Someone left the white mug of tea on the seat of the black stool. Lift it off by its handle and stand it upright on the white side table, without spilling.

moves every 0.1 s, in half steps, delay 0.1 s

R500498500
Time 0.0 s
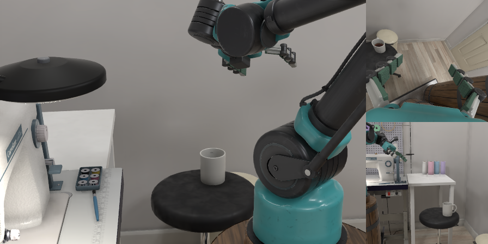C521 R546589570555555563583472451116

R497496503500504503500
R491492511501510508496
R480486525503520518500
R466482542506534528491
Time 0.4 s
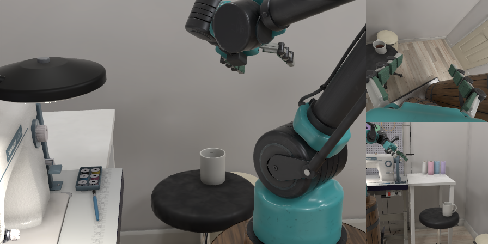C521 R544588572556558559580479444116

R452480559507546536500
R445484574509554540500
R442492584509558540495
R442500592509562540500
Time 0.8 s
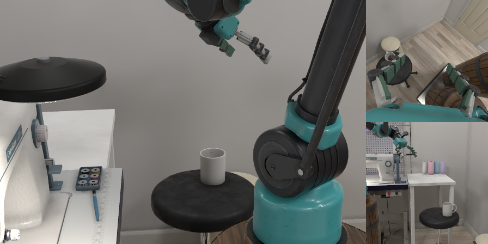C521 R533585588558571541555503417103

R442510597508564538494
R444522604509566533500
R451532609509566530494
R456540609507564529500
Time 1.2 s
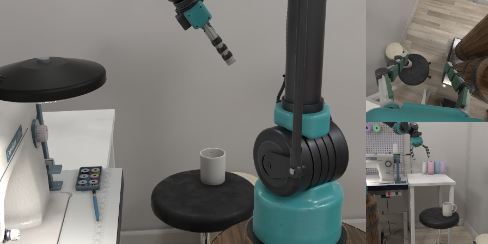C521 R521590610552583518506517402092

R464548605507564526495
R470556604507564523500
R477562602505562522494
R482568599505560519500
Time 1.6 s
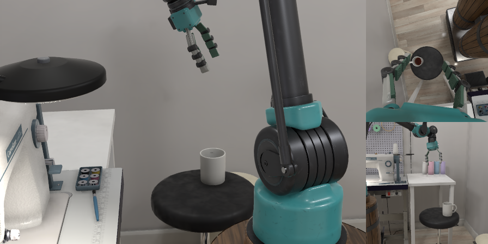C521 R514602634540591498456517412082

R489574596502560517494
R496580592500558516500
R501586588500556513495
R504590581498556512500
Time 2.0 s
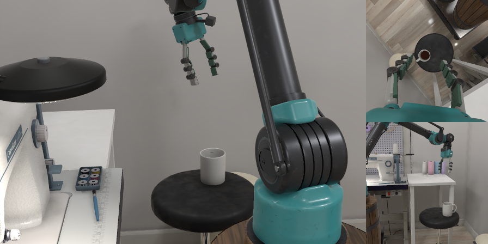C521 R512620654526595483421511440071

R509596574497556510500
R516600569495554509500
R518602561495550509500
R520604552495546506500
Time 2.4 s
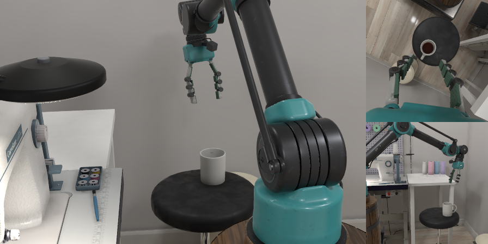C521 R515643670510595472403503476071

R518598538496538505500
R517584524496528505500
R511562512497518503500
R506540502
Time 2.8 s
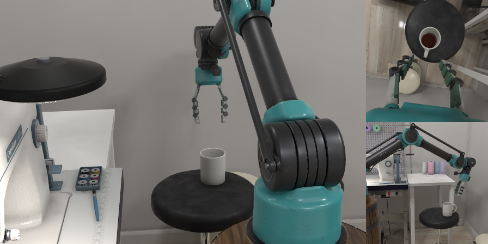C521 R518662676501594467400500498071

R501520498500502500500
hold
R501498498
hold
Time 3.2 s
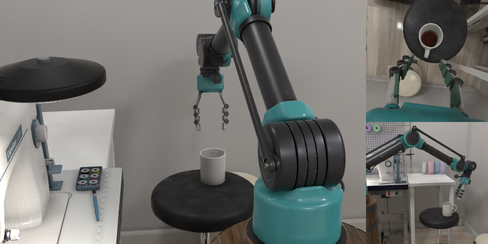C521 R518665676500594467400500499071

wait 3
R501494498
hold
R501494498
hold
hold
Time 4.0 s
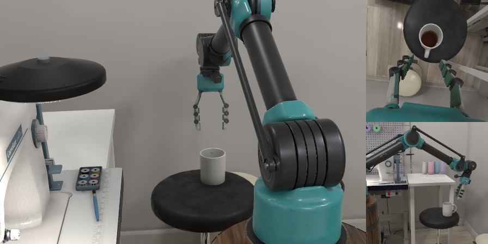C521 R518664676501594467400500499071

R501504496
R499512494500500500487
R499524494
R499534492500502500463
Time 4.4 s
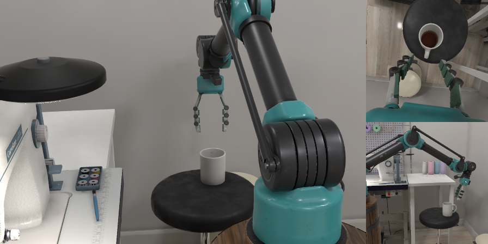C521 R518668675501594467400500499071

R498548486
R498554483502500501460
R500550484502500501467
R501540486500500500500
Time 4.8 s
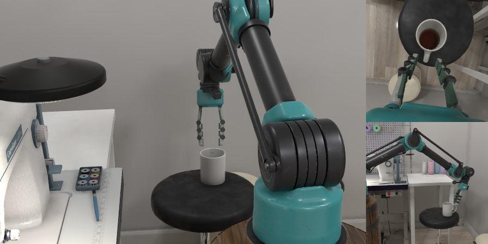C521 R518679672500595468400500500035

R502526488
R501514493
R501504496
hold
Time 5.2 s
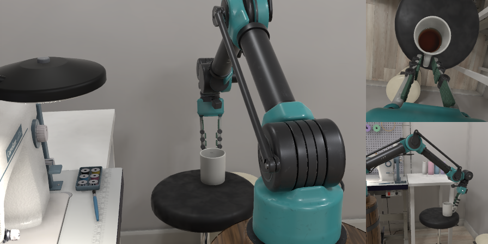C521 R518683671500595467400500500028

hold
R500496500500500500472
hold
R501498498
hold
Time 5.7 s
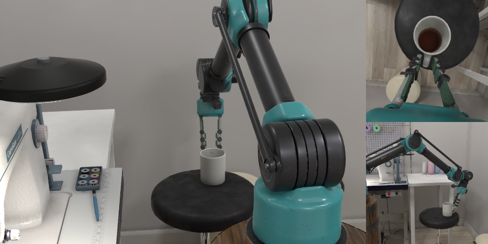C521 R518683671500594467400500500024

hold
hold
hold
hold
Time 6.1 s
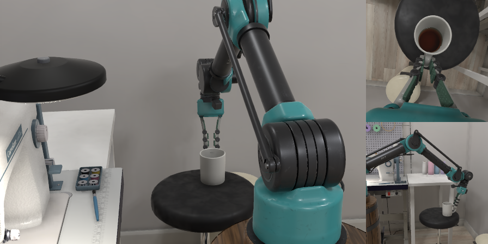C521 R518684671500594467400500500013

hold
hold
R501492498
R501488498
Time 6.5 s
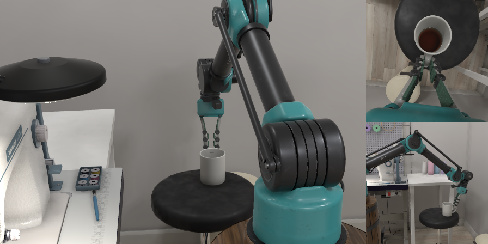C521 R518684671500594467400500500013

R500478497
R498470499
R500468500
R503468500
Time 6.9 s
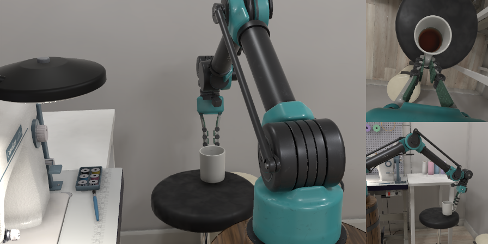C521 R518680670500595468400500500013

R503472500
R501480498
hold
R501494498497500500500
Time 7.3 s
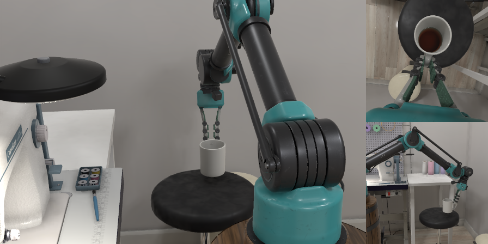C521 R518676671500595468400500500013

hold
R500494500
hold
R501488498
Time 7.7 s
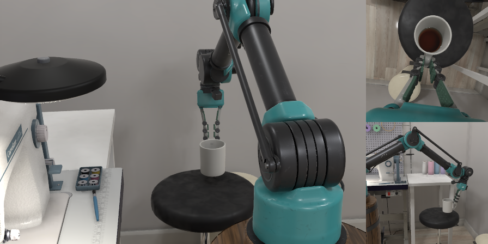C521 R518676671500595467400500500013

R501478498
R498462499
R494450498497502500500
R491434495497506500500
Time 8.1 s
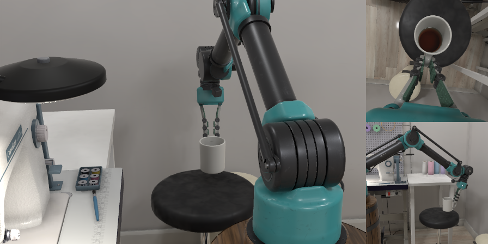C521 R517671671500595467400500500013

R485420493500512500500
R472408490500518500500
R460404486497524500500
R448408481497530500500
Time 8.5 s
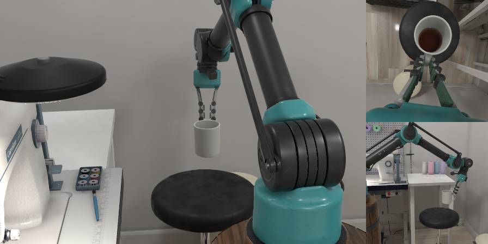C521 R513654669497595468401500511013

R439414477498536499500
R433420472498540499500
R429426471499544502500
R422436466499548502500
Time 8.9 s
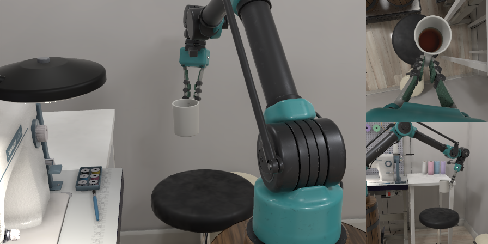C521 R499637664488595470408501538013

R420444462499550502500
R417450459499550502500
R415456459499550502500
R411464457497550500500
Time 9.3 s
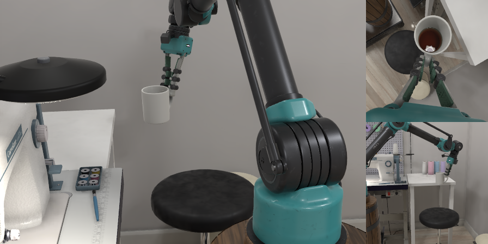C521 R481626656478595477428500570013

R408470454497548500500
R407476456499544502500
R406482457500540503500
R405490459499536504500
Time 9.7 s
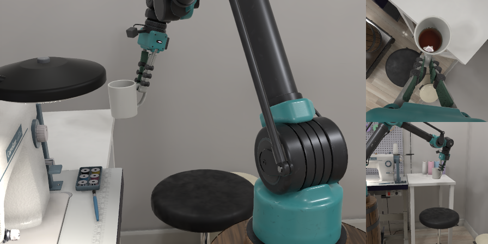C521 R461621647472595486456501590013

R403496461497532503500
R404506463499528502500
R408514467500522503500
R425522473500516503500
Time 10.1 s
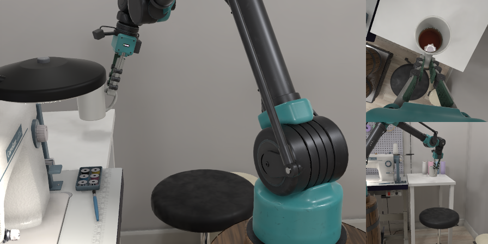C521 R440622639470595493479501598013

R442528479499510502500
R460530486500506503500
R475528493500504503500
R487522494
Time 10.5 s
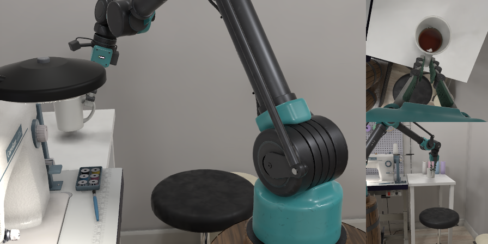C521 R429629636469595495486500599013

R495516496
R500510497
R500506500
R501500498500500503500
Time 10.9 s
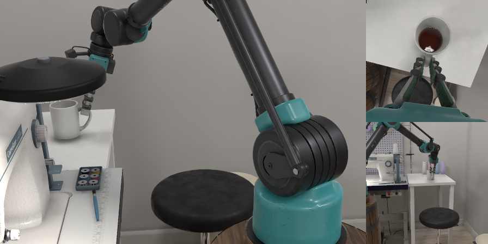C521 R427634635469595495486501599013

hold
hold
hold
R501498498500500500515
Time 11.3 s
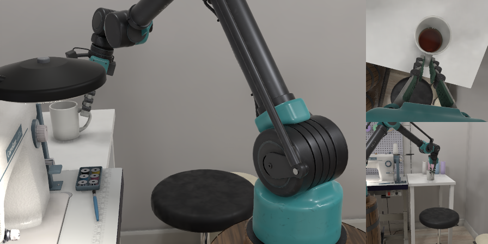C521 R427634635468594495486500599013

hold
hold
hold
hold
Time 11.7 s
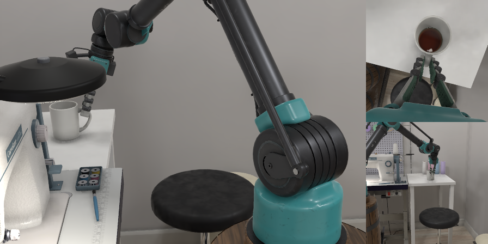C521 R427634635468594495486500599017

hold
R501496498
hold
R503494500500500500540
R506488499500500500540
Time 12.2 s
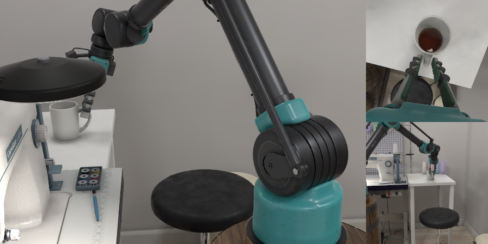C521 R427634635468595495486500599028

R508476499500500500540
R513462500500500500540
R517448501500500500540
R520434501500500500540
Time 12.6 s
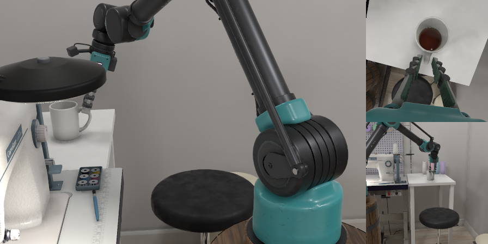C521 R429629636468595495486500599036

R520426501502500501540
R520424501502500501540
R520432501500500500540
R516442500500500500540
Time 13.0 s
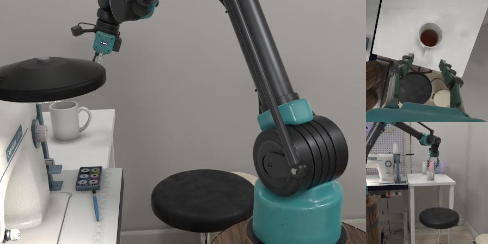C521 R433614636468595495486500599079

R511458499500500500531
R508472499
R506482499
hold
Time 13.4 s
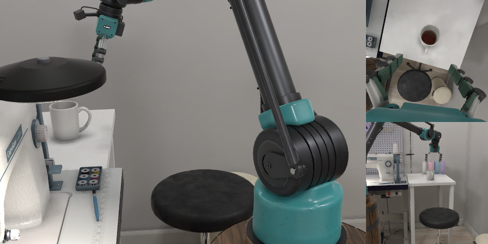C521 R435606636468595495486500599116

R500496497
hold
hold
hold
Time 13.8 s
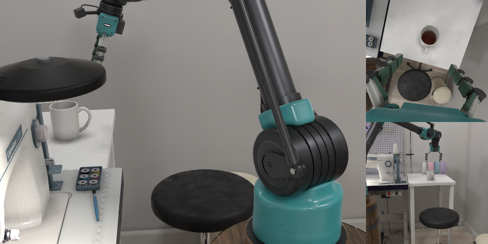C521 R435606636468595495486500599116

hold
hold
hold
hold
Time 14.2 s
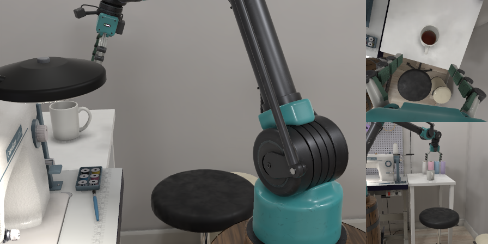C521 R435606636468595495486500599116

hold
hold
hold
hold
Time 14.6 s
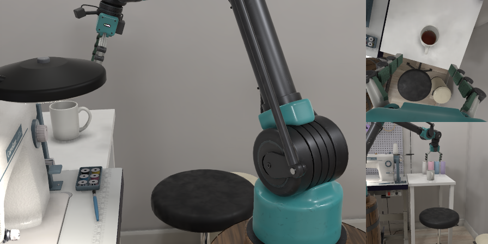C521 R435606636468595495486500599116

done
